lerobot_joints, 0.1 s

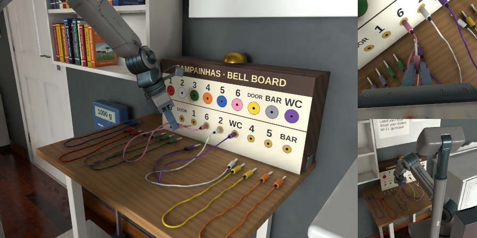R joints -34 46 -22 95 -6 22 48, 669 135 89, 40 -17 -90, -39 -92 0, 13. Torso joints 575. Camera 160 -542 394, 58 75 -32, 79 -61 1
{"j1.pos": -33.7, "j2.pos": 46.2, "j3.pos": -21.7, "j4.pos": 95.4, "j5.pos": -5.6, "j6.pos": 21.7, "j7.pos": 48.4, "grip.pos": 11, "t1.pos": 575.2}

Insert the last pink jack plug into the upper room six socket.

{"j1.pos": -33.3, "j2.pos": 41.3, "j3.pos": -21.2, "j4.pos": 95.3, "j5.pos": -6.3, "j6.pos": 25.8, "j7.pos": 45.8, "grip.pos": 0, "t1.pos": 575.1}
